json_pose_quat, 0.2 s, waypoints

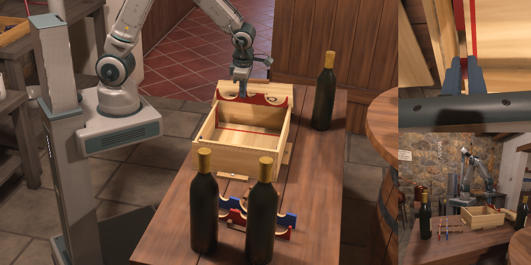R 439 -223 166, 12 13 -98, -69 -70 -17, 8. Base. Camera -449 -1513 913, 42 76 -50, 88 -48 0
{"arm": {"position": [0.439, -0.223, 0.166], "rotation": [0.081, -0.921, 0.380, -0.031], "gripper": 0.008}, "base": [0.000, 0.000, 0.000]}

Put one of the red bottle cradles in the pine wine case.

{"arm": {"position": [0.438, -0.222, 0.162], "gripper": 0.000}}
